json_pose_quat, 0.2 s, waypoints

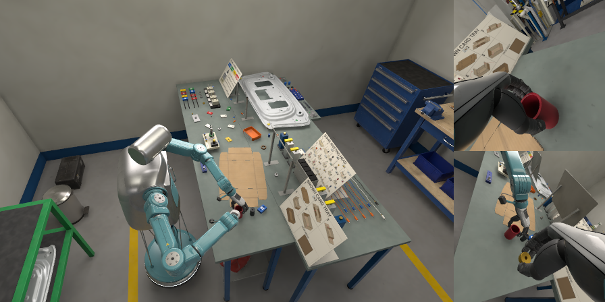R 413 -335 248, -1 0 -100, 62 78 0, 18, tips 15 29 124, 24 63 125, 6 62 125. L 510 -140 66, 1 0 -100, -80 61 -1, 51, tips 15 -13 124, 24 -79 125, 6 -80 125. Base. Camera 201 -1016 1466, 18 70 -69, 97 -25 0
{"right": {"position": [0.413, -0.335, 0.248], "rotation": [0.003, -0.331, -0.944, 0.001], "gripper": 0.018, "thumb": [0.015, 0.029, 0.124], "index": [0.024, 0.063, 0.125], "middle": [0.006, 0.062, 0.125]}, "left": {"position": [0.510, -0.140, 0.066], "rotation": [0.004, -0.444, 0.896, -0.005], "gripper": 0.051, "thumb": [0.015, -0.013, 0.124], "index": [0.024, -0.079, 0.125], "middle": [0.006, -0.080, 0.125]}, "base": [0.000, 0.000, 0.000]}

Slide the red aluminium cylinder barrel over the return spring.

{"right": {"rotation": [0.002, -0.334, -0.943, 0.002], "gripper": 0.004, "thumb": [0.016, 0.037, 0.122], "index": [0.023, 0.059, 0.125], "middle": [0.006, 0.058, 0.124]}, "left": {"position": [0.510, -0.140, 0.067], "rotation": [0.003, -0.444, 0.896, -0.004], "gripper": 0.036, "thumb": [0.016, -0.035, 0.120], "index": [0.023, -0.067, 0.123], "middle": [0.006, -0.070, 0.123]}, "base": [0.000, -0.001, 0.000]}
